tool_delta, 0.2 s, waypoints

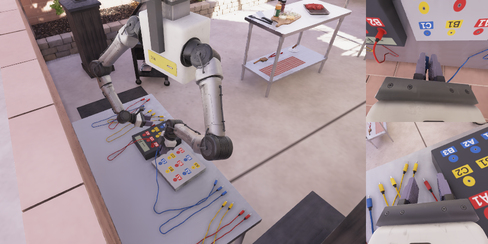R -238 1102 1186, 85 46 27, 31 0 -95, 44. L -126 1025 868, -39 91 -14, 37 2 -93, 11. Base. Camera 1163, -1 68 73, 100 2 0

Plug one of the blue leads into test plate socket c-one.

R494500503500500500500 L505494524499495502489 B500500500
